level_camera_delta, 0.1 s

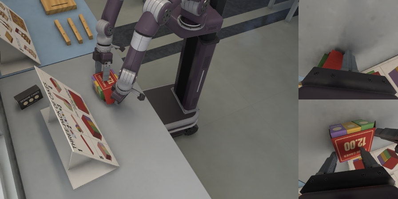R -166 956 910, -9 92 -37, 54 -27 -80, 71. L -83 1010 790, -21 97 15, -53 1 -85, 0. Base. Camera 1888, 5 78 63, 100 -6 0

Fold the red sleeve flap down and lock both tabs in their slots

R500498500500500500499 L494508510500500500500 B500500500
